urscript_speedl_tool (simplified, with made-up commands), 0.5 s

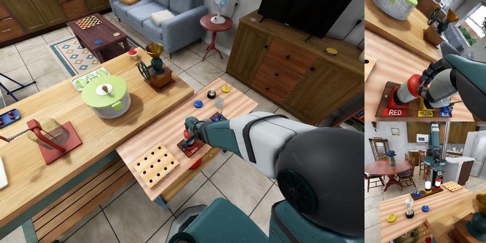R 40 648 356, -1 100 4, -30 -4 95, 12, tips 17 39 120, 23 66 124, 6 67 123. Base. Head 50 57. Camera 805, 0 84 54, 100 0 0

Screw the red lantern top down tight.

speedl(in_tool([0.000, -0.001, 0.031, 0.00, 0.00, 0.00]), a=5)
rq_move(153)
set_thumb([-0.001, -0.003, 0.001])
set_index([0.000, -0.002, 0.001])
set_middle([0.000, -0.002, 0.003])
set_base([0.000, 0.000, 0.000])
set_head([0.00, 0.00])
